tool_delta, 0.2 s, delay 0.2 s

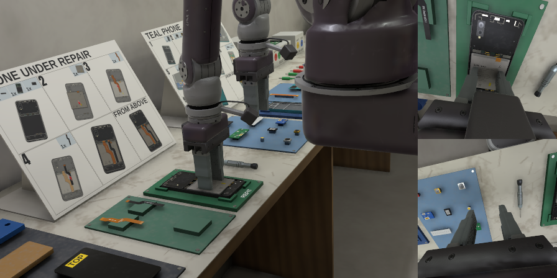R 80 324 1077, 0 100 0, -49 0 -87, 44. L -33 404 892, 0 100 0, 48 0 88, 36. Base. Camera 428, -3 34 94, 100 9 0

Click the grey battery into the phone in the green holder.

R499500501500500500500 L506491482500500500501 B500500500
